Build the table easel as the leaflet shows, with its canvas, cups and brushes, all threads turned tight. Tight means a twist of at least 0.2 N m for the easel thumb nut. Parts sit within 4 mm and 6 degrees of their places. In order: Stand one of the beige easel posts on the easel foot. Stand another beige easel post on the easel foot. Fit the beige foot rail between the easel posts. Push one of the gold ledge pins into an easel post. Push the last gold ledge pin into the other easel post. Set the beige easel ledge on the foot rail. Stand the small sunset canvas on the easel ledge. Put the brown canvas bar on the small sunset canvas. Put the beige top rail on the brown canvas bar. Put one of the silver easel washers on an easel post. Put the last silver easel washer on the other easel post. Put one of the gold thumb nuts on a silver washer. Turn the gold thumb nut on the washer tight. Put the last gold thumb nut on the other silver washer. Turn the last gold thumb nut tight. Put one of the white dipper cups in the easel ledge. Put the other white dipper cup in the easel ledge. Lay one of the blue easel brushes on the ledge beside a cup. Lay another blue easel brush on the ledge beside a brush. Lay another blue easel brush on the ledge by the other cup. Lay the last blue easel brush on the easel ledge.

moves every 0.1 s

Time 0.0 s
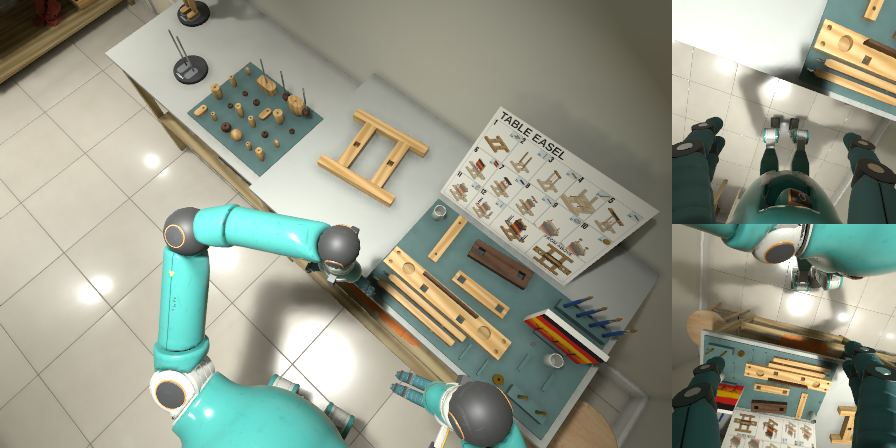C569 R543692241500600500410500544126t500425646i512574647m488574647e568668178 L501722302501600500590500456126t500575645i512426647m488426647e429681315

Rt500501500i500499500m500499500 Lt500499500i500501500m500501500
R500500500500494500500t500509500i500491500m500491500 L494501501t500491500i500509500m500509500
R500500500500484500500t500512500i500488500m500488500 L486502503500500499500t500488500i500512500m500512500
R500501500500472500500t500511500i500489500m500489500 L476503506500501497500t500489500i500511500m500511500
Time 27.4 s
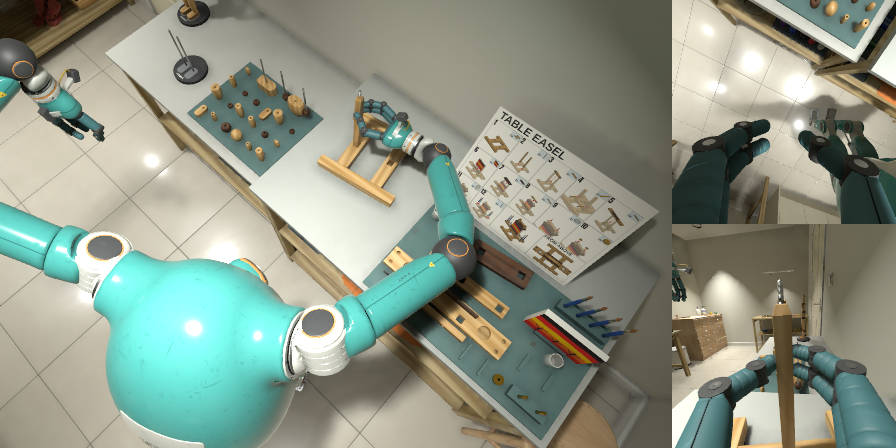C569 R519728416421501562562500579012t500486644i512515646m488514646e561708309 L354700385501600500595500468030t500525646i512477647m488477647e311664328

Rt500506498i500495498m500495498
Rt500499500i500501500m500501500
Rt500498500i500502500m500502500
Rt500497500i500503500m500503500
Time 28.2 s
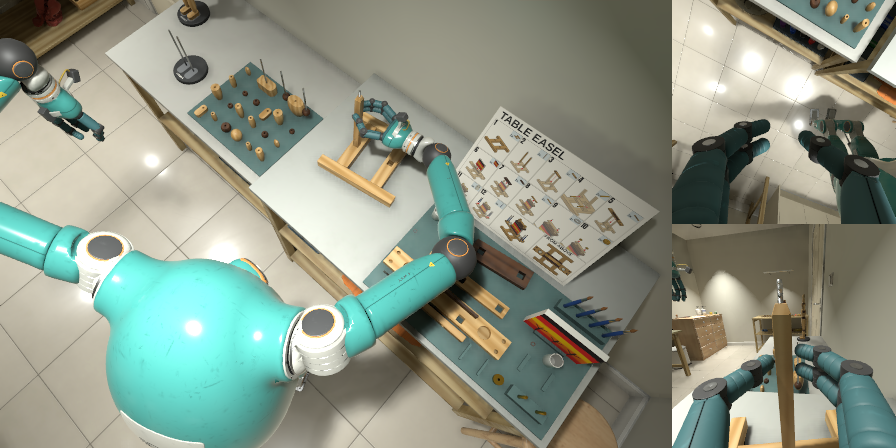C569 R519728416421501562562500579022t500480645i512520646m488520646e561708309 L354700385501600500595500468030t500525646i512477647m488477647e310664328

Rm500502500
Ri500501500
hold
Rt500499500
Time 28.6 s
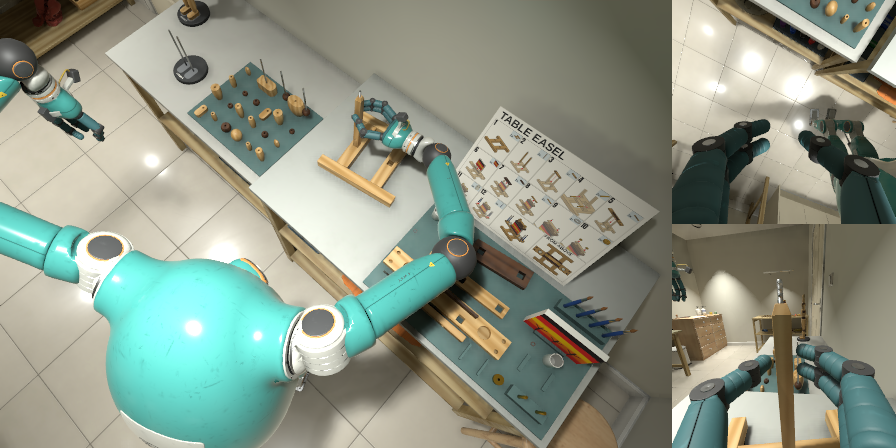C569 R519728416421501562562500579026t500478645i512521646m488522646e561708309 L354700385501600500595500468030t500525646i512477647m488477647e311664328

hold
hold
hold
R509500494
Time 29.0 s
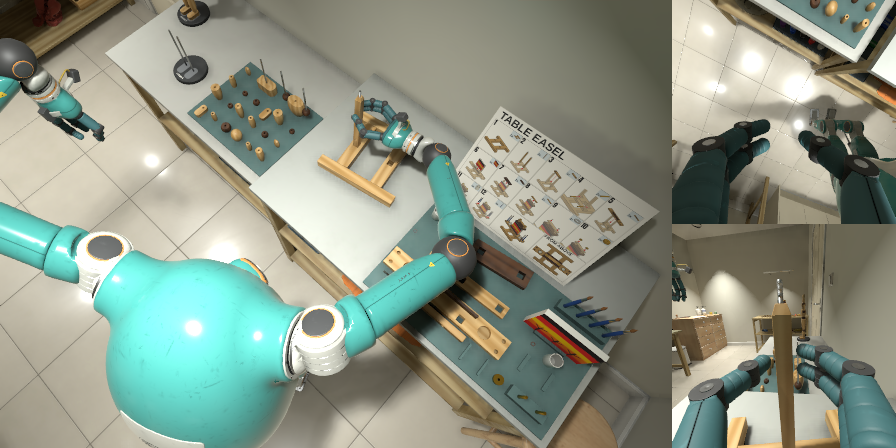C569 R519728416421501562562500579027t500477645i512521646m488522646e561708309 L354700385501600500595500468030t500525646i512477647m488477647e311664328

R518500487500500499500
R522500482501500498500
R521501478503501496500
R521506470505503495500
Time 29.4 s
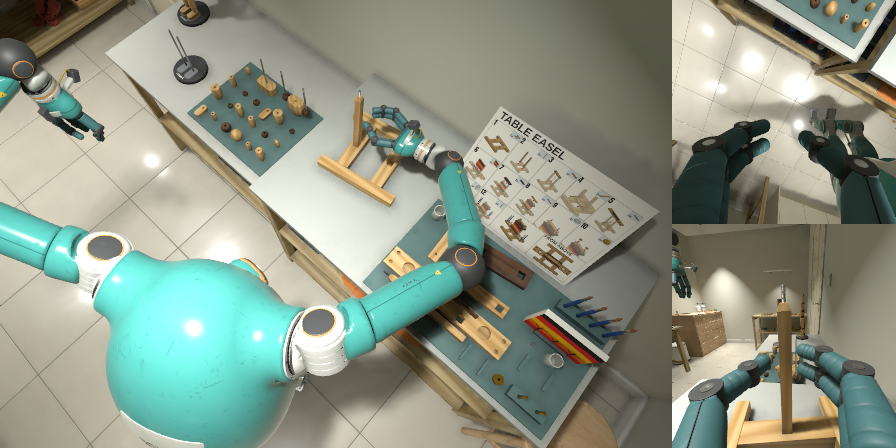C569 R528728409422502562562496578027t500477645i512521646m488522646e565706302 L354700385501600500595499468030t500525646i512477647m488477647e310664328

R522509460507504495500
R523510453508505494500
R523511451508505493500
R523511450507504491500
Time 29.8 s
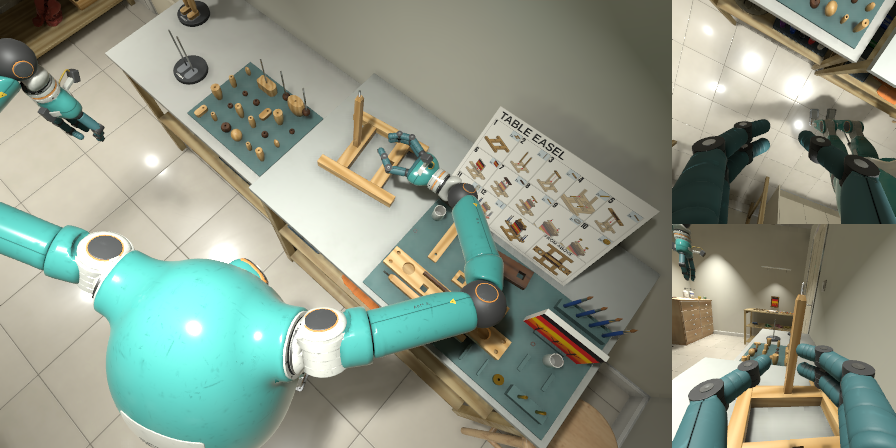C569 R537732390427503568567481572027t500477645i512521646m488522646e572704282 L354700384501600500595499468030t500525646i512477647m488477647e311664328

R522511450506502489500
R522509449505501487500
R521509449505500485500
R521509449504499483500
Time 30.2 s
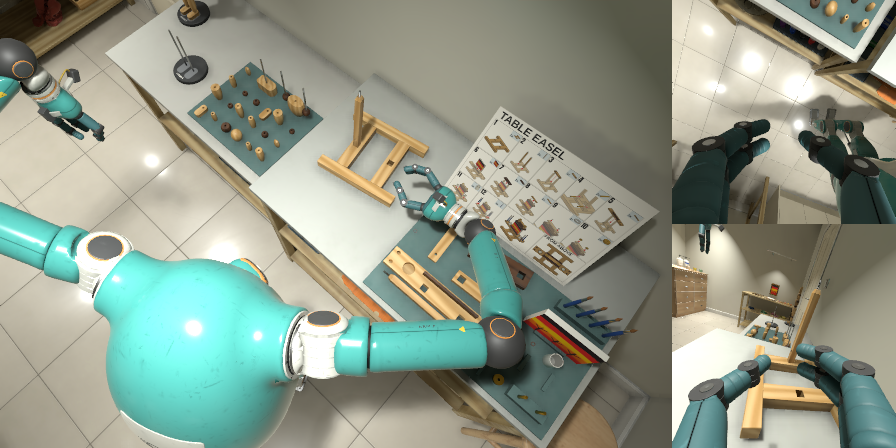C569 R546737368430512570563463568027t500477645i512521646m488522646e574694263 L354700385501600500595499468030t500525646i512477647m488477647e310664328

R521509449503497481500
R521508449502495479500
R520507450501494478500
R519507449500492478500
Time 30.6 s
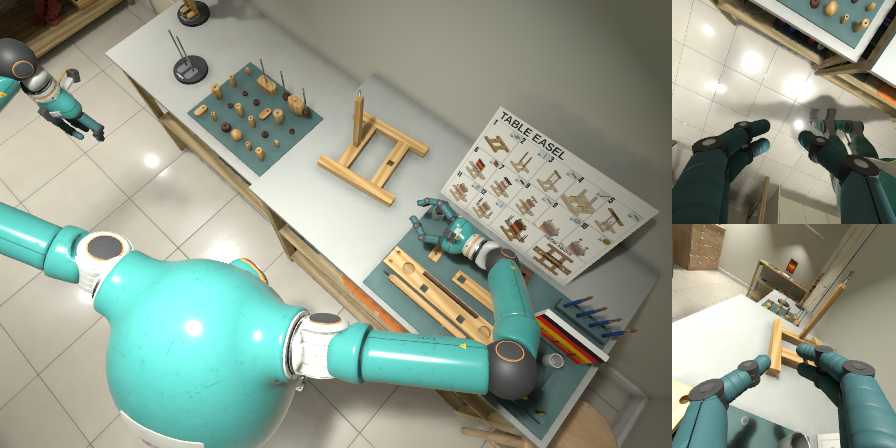C569 R555740345433531567544444570027t500477645i512521646m488522646e570679252 L354700385501600500595500468030t500525646i512477647m488477647e310664328

R519507449499491477500
R519507449498490476500
R518508449497488476500e484471485
R517508449497487477500
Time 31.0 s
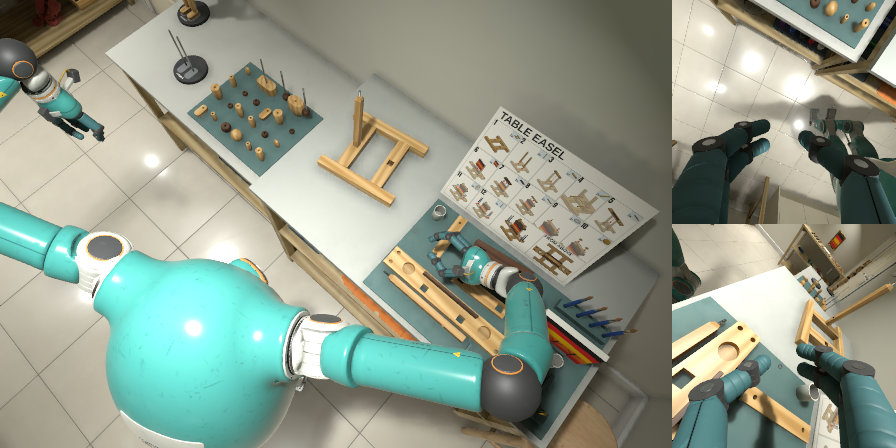C569 R563744323439556556511436576027t500477645i512521646m488522646e563664245 L354700385501600500595500468030t500525646i512477647m488477647e310664328

R517507449497487477500
R516508448496486477500
R516508449495486477500
R516509450495485477500
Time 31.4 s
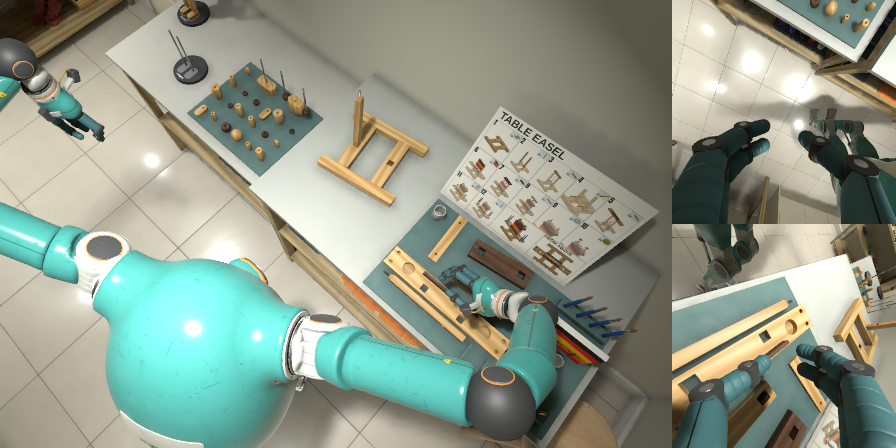C569 R571747300453578540474444578027t500477645i512521646m488522646e555653241 L354700385501600500595500468030t500525646i512477647m488477647e310664328

R516510450495484477500
R515511452494484478500
R513511456494485479500e484486494
R510510468495487483500
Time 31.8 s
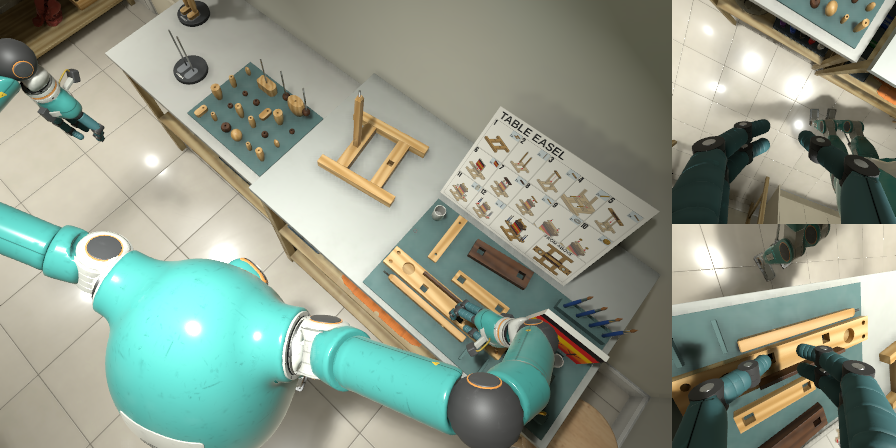C569 R578752279474593524440465572027t500477645i512521646m488522646e547645239 L354700385501600500595500468030t500525646i512477647m488477647e310664327

R506509481495489487500
R502511490496494493500
R500512497499498497500
R500509500
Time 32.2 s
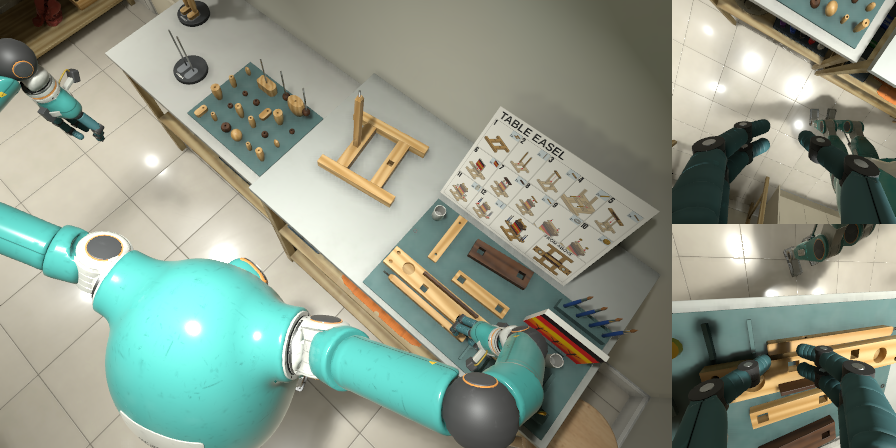C569 R579756273483597517429476567027t500477645i512521646m488522646e546644239 L354700385501600500595500468030t500525646i512477647m488477647e310664327

hold
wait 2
Rt500501500i500499500m500499500
Rt500506499i500495499m500495499
Rt500501500i500499500m500499500
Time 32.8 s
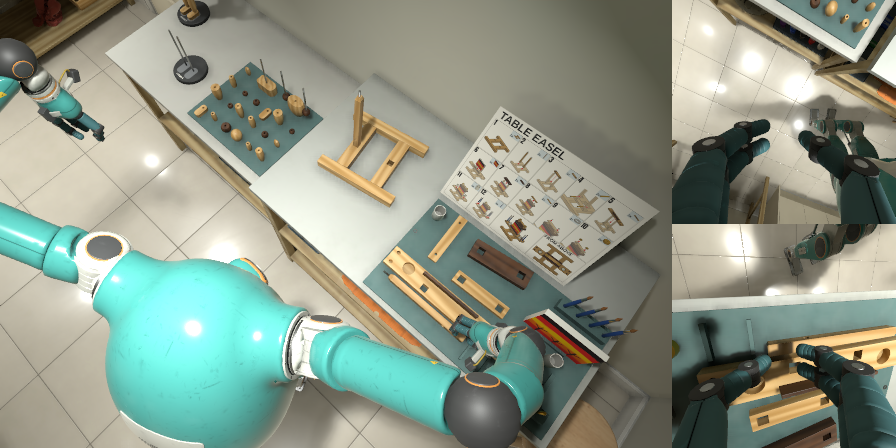C569 R579757273484597517429476567027t500477645i512521646m488521646e547645239 L354700385501600500595500468030t500525646i512477647m488477647e310664327

Rt500507498i500494499m500494499
Rt500501500i500499500m500499500
Rt500499501i500501501m500501501
Ri500503501
Rt500497501
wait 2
R501508500499499500500
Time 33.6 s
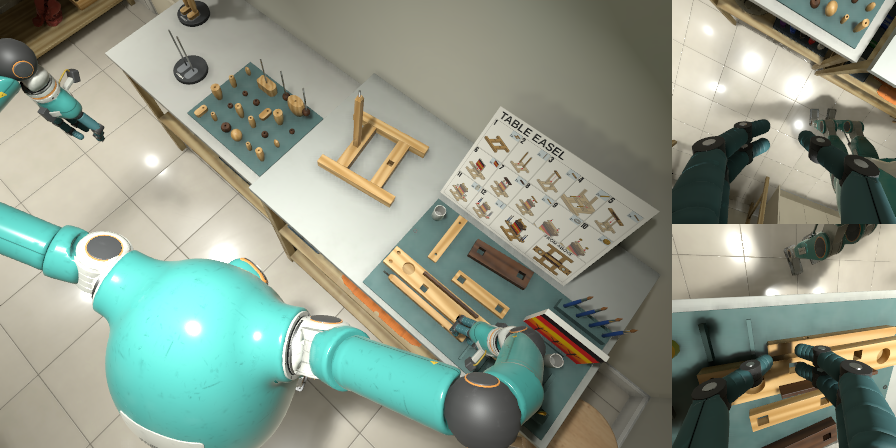C569 R579757273484597517429476567023t500479645i512520647m488520647e547645239 L354700385501600500595500468030t500525646i512477647m488477647e310664327

R501515500
R501515501
R501510500500500499500
R500508500
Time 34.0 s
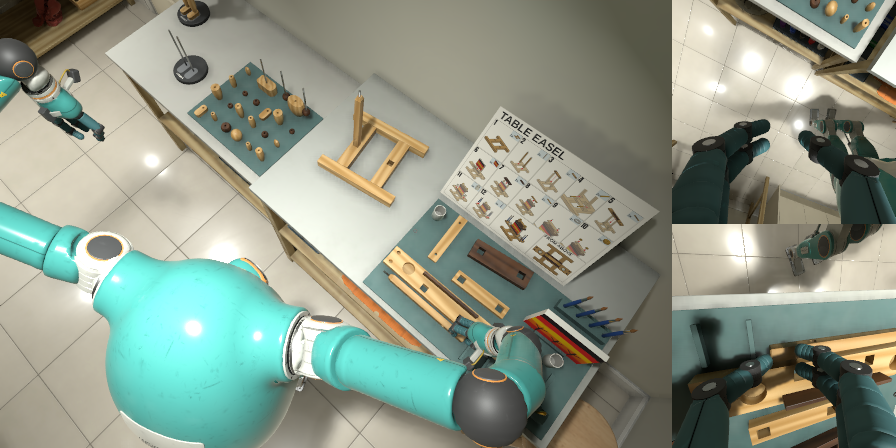C569 R580763273484597516429477566024t500479645i512520647m488520647e550648241 L354700385501600500595500468030t500525646i512477647m488477647e310664328

R499507501
R497504503
R495501504
R494500505
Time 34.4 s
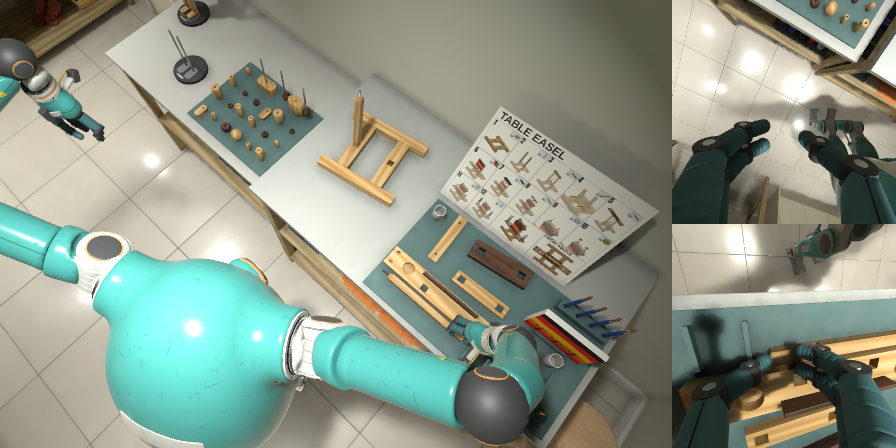C569 R579765274484597516429477566024t500479645i512520647m488520647e551648241 L354700385501600500595500468030t500525646i512477647m488477647e310664327

R494499506
R494499506
R494500505
R494500505
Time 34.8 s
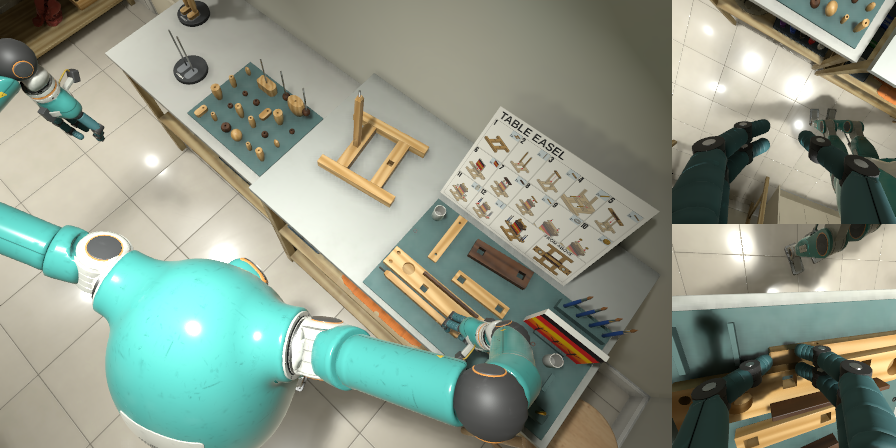C569 R576765276484597516429477566024t500479645i512520647m488520647e551647242 L354700385501600500595500468030t500525646i512477647m488477647e310664327

R494500505
R494500506
R494500506
R494500505
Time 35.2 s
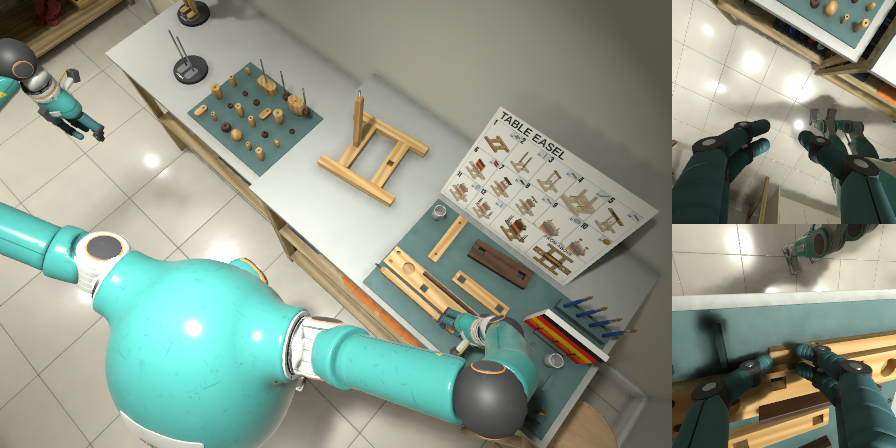C569 R574765279484597516429477566024t500479645i512520647m488520647e551647243 L354700385501600500595500468030t500525646i512477647m488477647e310664327

R494500505
R494500506
R494500506
R494500505
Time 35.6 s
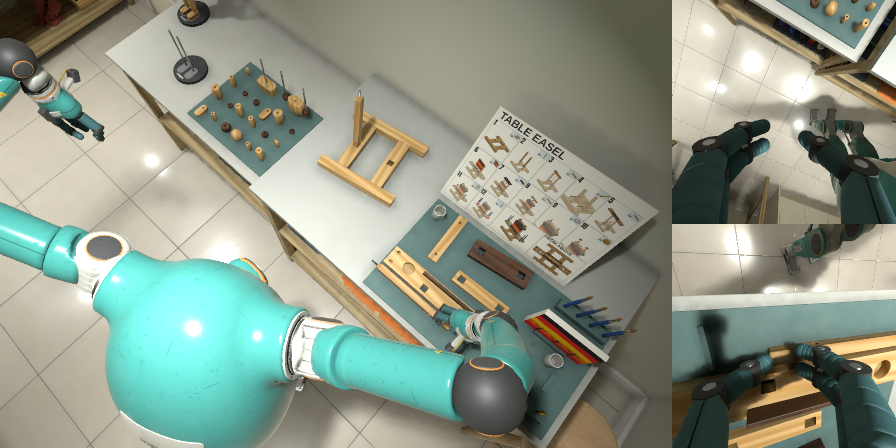C569 R571765281484597516429477566024t500479645i512520647m488520647e550646244 L354700385501600500595500468030t500525646i512477647m488477647e310664328

R494500505
R494500505
R494500506
R494500506
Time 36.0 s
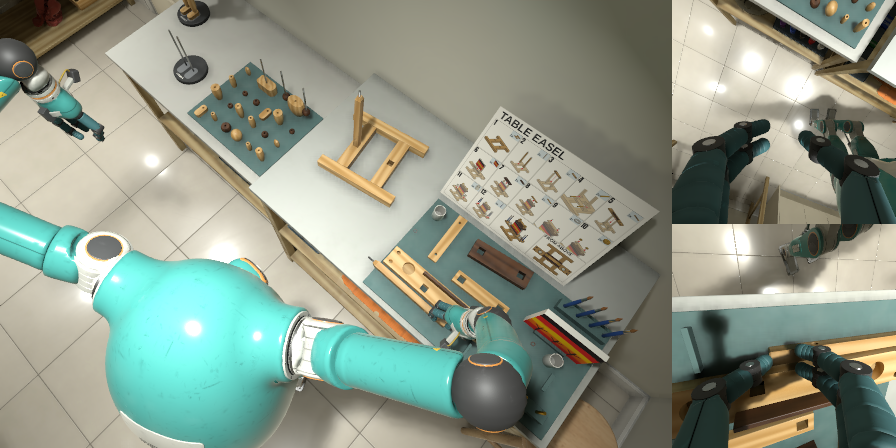C569 R568765284484597516429477566024t500479645i512520647m488520647e550645246 L354700385501600500595500468030t500525646i512477647m488477647e310664328

R494500505
R495499505
R495499505
R494500506
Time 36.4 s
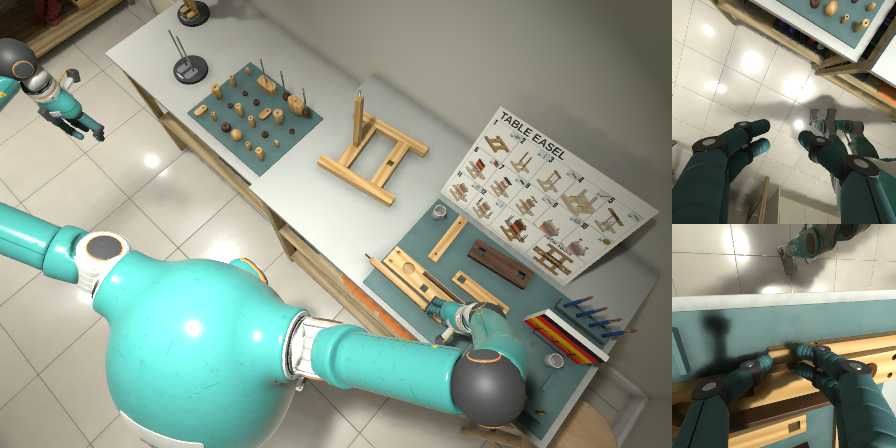C569 R566765286484597516428477566024t500479645i512520647m488520647e550645247 L354700385501600500595500468030t500525646i512477647m488477647e310664328

R494500506
R494500505
R494500505
R494500505
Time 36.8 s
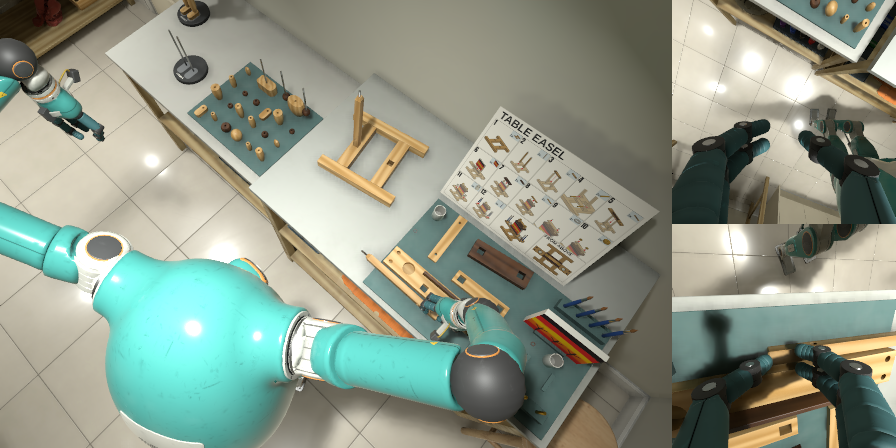C569 R564765288484597516429477566024t500479645i512520647m488520647e550644248 L354700385501600500595500468030t500525646i512477647m488477647e310664328

R494500506
R494500506
R495500505
R497500502
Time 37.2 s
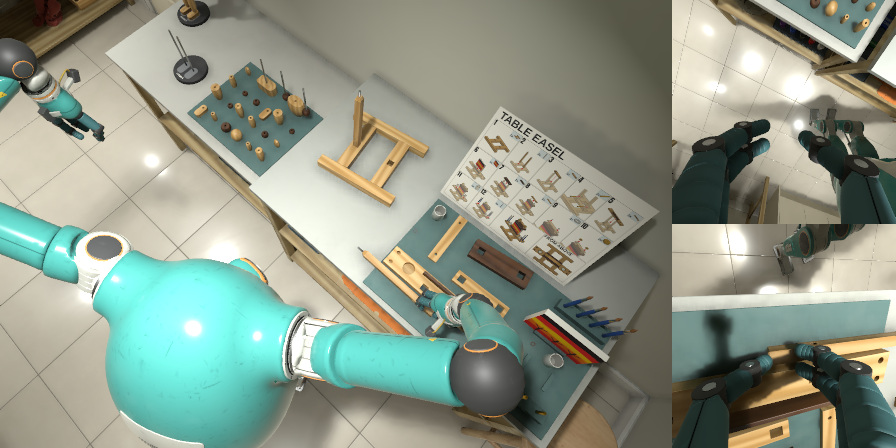C569 R561765291484597516428477566024t500479645i512520647m488520647e550644250 L354700385501600500595500468030t500525646i512477647m488477647e310664327

hold
hold
hold
hold
R500491501t500497500i500503500m500503500
